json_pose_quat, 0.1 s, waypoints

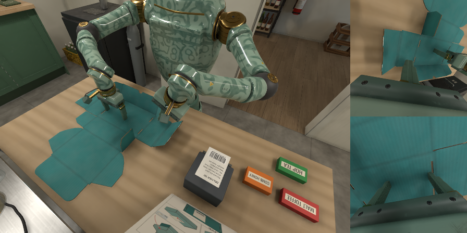R 536 -73 15, 0 0 -100, 1 -100 0, 99. L 516 173 110, 0 -40 -92, 0 -92 40, 0. Base. Camera 829 408 550, -58 -33 -74, -52 86 2
{"right": {"position": [0.536, -0.073, 0.015], "rotation": [0.002, 1.000, 0.003, 0.000], "gripper": 0.099}, "left": {"position": [0.516, 0.173, 0.110], "rotation": [0.204, 0.979, -0.001, 0.003], "gripper": 0.000}, "base": [0.000, 0.000, 0.000]}

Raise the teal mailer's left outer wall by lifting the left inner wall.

{"right": {"position": [0.535, -0.073, 0.003], "rotation": [0.020, 1.000, 0.003, -0.004], "gripper": 0.100}, "left": {"position": [0.517, 0.191, 0.110], "rotation": [0.205, 0.979, -0.001, -0.001], "gripper": 0.040}, "base": [0.000, 0.000, -0.001]}
